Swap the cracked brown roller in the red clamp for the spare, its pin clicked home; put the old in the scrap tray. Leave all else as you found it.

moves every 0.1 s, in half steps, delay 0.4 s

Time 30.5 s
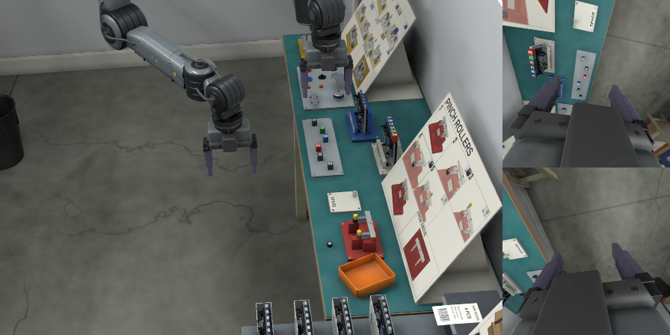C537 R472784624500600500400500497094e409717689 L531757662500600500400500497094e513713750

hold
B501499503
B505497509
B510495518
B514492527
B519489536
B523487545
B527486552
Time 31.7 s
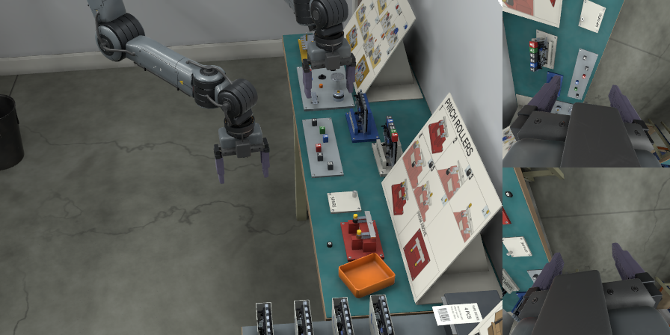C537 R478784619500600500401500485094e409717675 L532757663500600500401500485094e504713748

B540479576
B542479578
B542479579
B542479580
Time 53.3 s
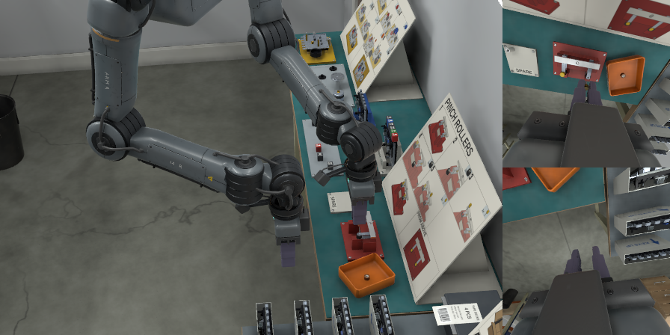C537 R500788551500600500503500400025e418720579 L543797588500600501504501400008e499719663

hold
hold
L500508500
L500514500
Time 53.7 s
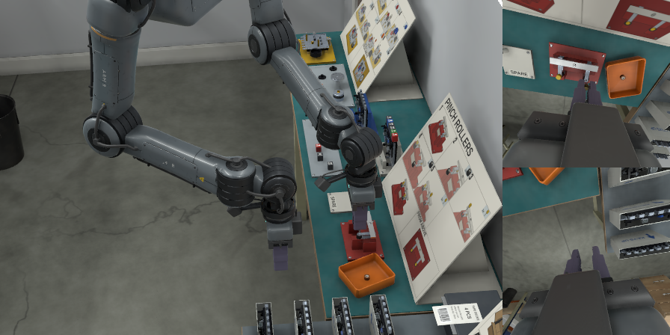C537 R497788549500600500503500400025e416719580 L543799587501600500504500400008e499718662

L502512499
L502510499
L500510500e507498502
L499512503
L499514503
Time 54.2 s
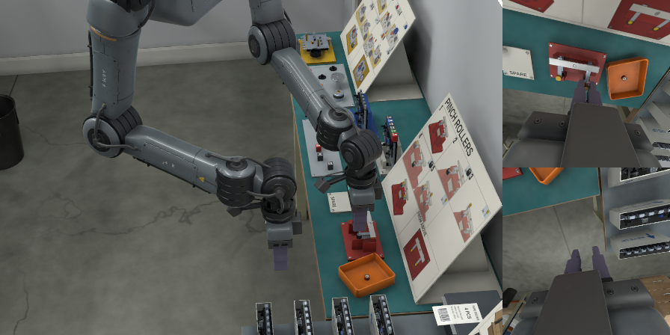C537 R497788548499600500503500400025e416719580 L543801587500600500504500400008e499718661

L499516503
L499514503
L499516503
hold
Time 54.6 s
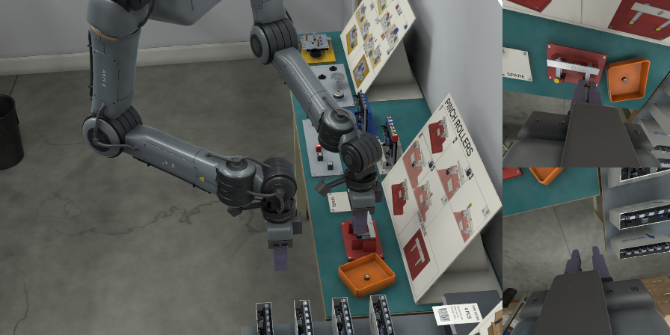C537 R497788549499600500503500400025e416719580 L543802587501600500503500400008e500718661

hold
L499502503
L499500503
L499498503
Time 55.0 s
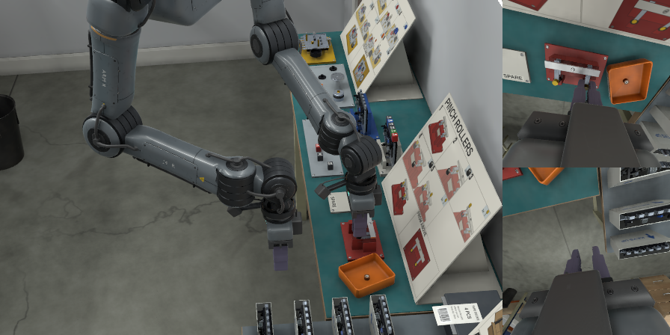C537 R497788548500600500503500400025e416719580 L543804587501600500504500400008e500717660

hold
hold
L499502503
L499506503
hold
L499506503500500500517
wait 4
L500504500
L501494497500500500500
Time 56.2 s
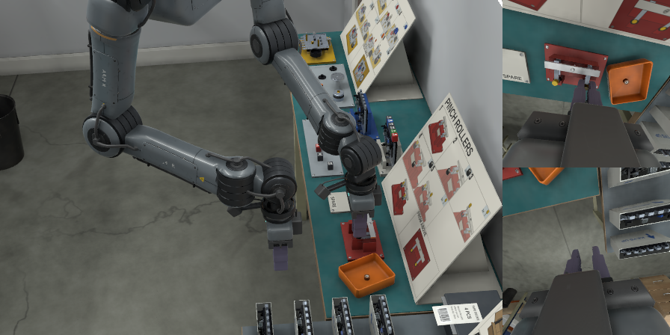C537 R497788548499600500503500400025e416719580 L543805587501600500504500400008e500718660

L501476497
L497456503
L484440522
L468432542
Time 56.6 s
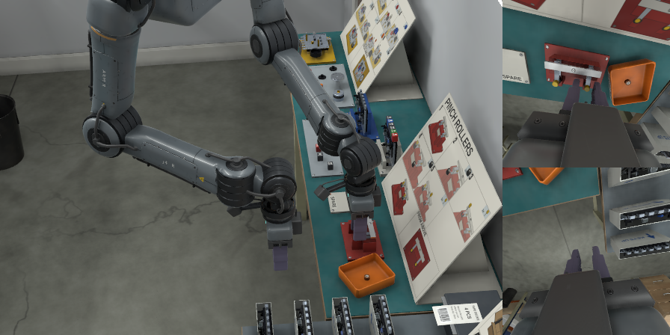C537 R497788548499600500503500400025e416719580 L543805588501600500504500400025e500718660

L455436560
L450448565
L457462554
L468474538
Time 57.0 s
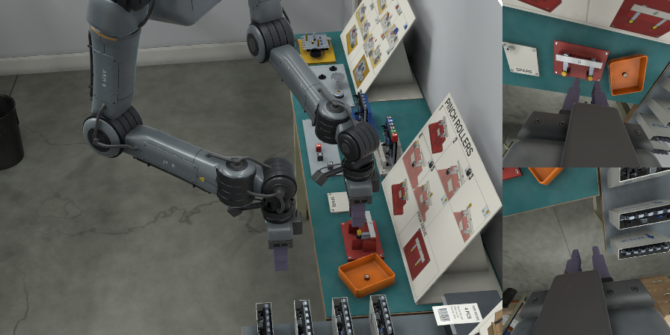C537 R497788548500600500503500400025e416719580 L541794590501600500504500400025e498719665

L483488518
L496498506
hold
L500500500
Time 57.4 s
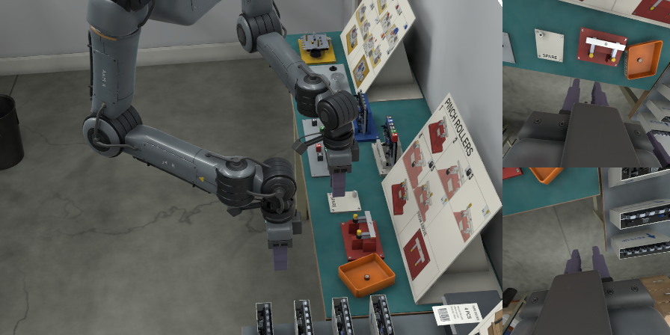C537 R497788549499600500503500400025e416719580 L531784603501600500504500400025e492721682

hold
hold
hold
hold
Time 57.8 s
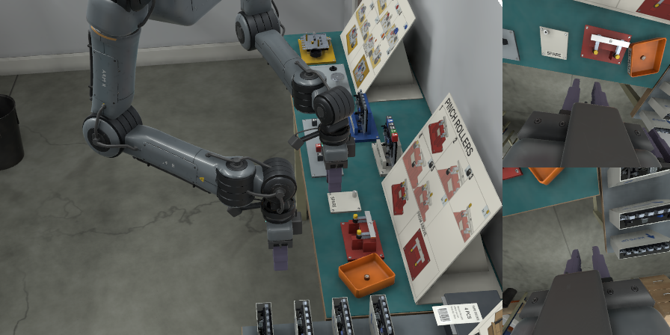C537 R497788548499600500503500400025e416719580 L530783604501600500504500400025e491721685

hold
hold
hold
hold
